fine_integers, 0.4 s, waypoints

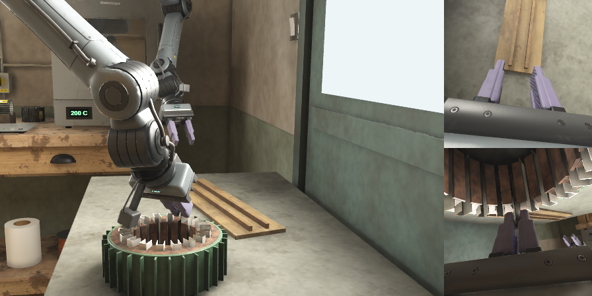R 449 -287 97, 1 73 -68, -100 1 0, 10. L 217 247 126, 49 -51 -71, -73 -69 -1, 40. Base. Camera 785 -1033 353, -32 93 -18, 94 33 1
44950,-28671,9661,-17252,17417,7510,961,21702,24724,12560,24385,-10571,10125,4000,0,0,0

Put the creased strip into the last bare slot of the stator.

44914,-28512,10761,-17431,17617,7321,1361,21719,24718,12542,24390,-10577,10127,4000,0,3,-1
